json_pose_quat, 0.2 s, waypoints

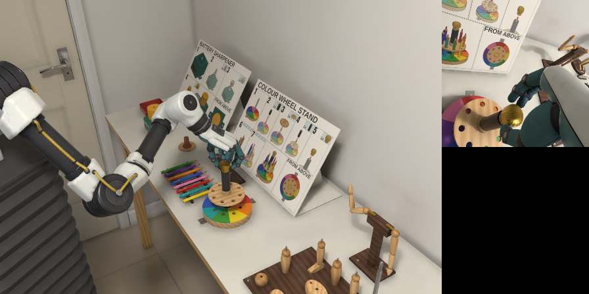R 422 -483 985, -1 0 -100, 43 -90 0, 33, tips 16 23 124, 23 72 125, 6 72 125, -10 42 56, -22 42 51. Base. Camera -478 -1055 1746, 70 45 -55, 52 -86 -5
{"arm": {"position": [0.422, -0.483, 0.985], "rotation": [0.001, 0.975, 0.221, -0.006], "gripper": 0.033, "thumb": [0.016, 0.023, 0.124], "index": [0.023, 0.072, 0.125], "middle": [0.006, 0.072, 0.125], "ring": [-0.010, 0.042, 0.056], "little": [-0.022, 0.042, 0.051]}, "base": [0.000, 0.000, 0.000]}

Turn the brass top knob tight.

{"arm": {"position": [0.420, -0.483, 0.985], "rotation": [0.002, 0.893, 0.451, 0.000], "gripper": 0.036, "thumb": [0.016, 0.022, 0.124], "index": [0.023, 0.073, 0.125], "middle": [0.006, 0.071, 0.124], "ring": [-0.010, 0.040, 0.062], "little": [-0.021, 0.040, 0.056]}}
